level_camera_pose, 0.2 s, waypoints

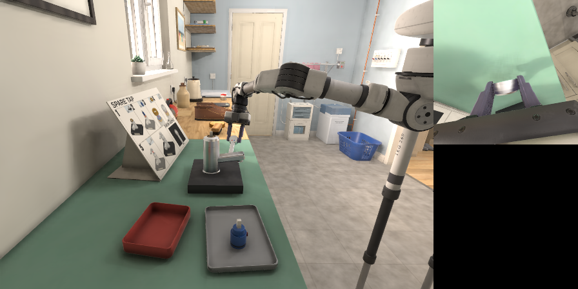R 80 332 990, -16 92 -37, 92 0 -38, 42. Camera 383, 0 34 94, 100 -1 0
R520583497484592463592500462042

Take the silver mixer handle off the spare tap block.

R521586499490597478592501462040
